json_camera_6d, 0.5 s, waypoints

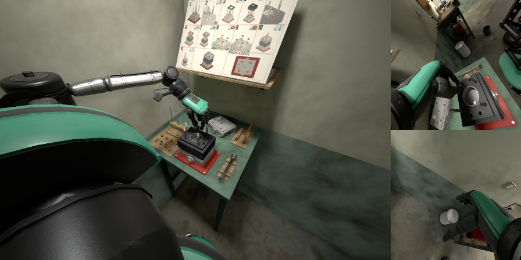R 567 191 -24, 4 75 66, 70 -49 51, 96, tips 15 -12 123, 21 106 124, 4 106 125, -13 107 122, -28 104 102. L 18 -13 539, 14 75 64, -87 -22 45, 0, tips 15 -37 124, 16 -55 126, 6 -44 68, -10 -41 60, -22 -41 55. Base. Head 45 39. Camera 553, -4 -75 -66
{"right": {"position": [0.567, 0.191, -0.024], "rotation": [-0.710, -0.447, 0.544, 0.703, -0.494, 0.511], "gripper": 0.096, "thumb": [0.015, -0.012, 0.123], "index": [0.021, 0.106, 0.124], "middle": [0.004, 0.106, 0.125], "ring": [-0.013, 0.107, 0.122], "little": [-0.028, 0.104, 0.102]}, "left": {"position": [0.018, -0.013, 0.539], "rotation": [-0.476, 0.619, -0.625, -0.868, -0.217, 0.446], "gripper": 0.000, "thumb": [0.015, -0.037, 0.124], "index": [0.016, -0.055, 0.126], "middle": [0.006, -0.044, 0.068], "ring": [-0.010, -0.041, 0.060], "little": [-0.022, -0.041, 0.055]}, "base": [0.000, 0.000, 0.000], "head": [0.781, 0.687]}

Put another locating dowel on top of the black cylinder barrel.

{"right": {"position": [0.567, 0.191, -0.024], "rotation": [-0.710, -0.447, 0.544, 0.703, -0.494, 0.511], "gripper": 0.096, "thumb": [0.015, -0.012, 0.123], "index": [0.021, 0.106, 0.124], "middle": [0.004, 0.106, 0.125], "ring": [-0.013, 0.107, 0.122], "little": [-0.028, 0.104, 0.102]}, "left": {"position": [0.034, 0.035, 0.540], "rotation": [-0.645, 0.537, -0.544, -0.752, -0.324, 0.573], "gripper": 0.000, "thumb": [0.016, -0.042, 0.123], "index": [0.017, -0.049, 0.124], "middle": [0.006, -0.044, 0.068], "ring": [-0.010, -0.041, 0.060], "little": [-0.022, -0.041, 0.055]}, "base": [0.000, 0.000, 0.000], "head": [0.783, 0.686]}
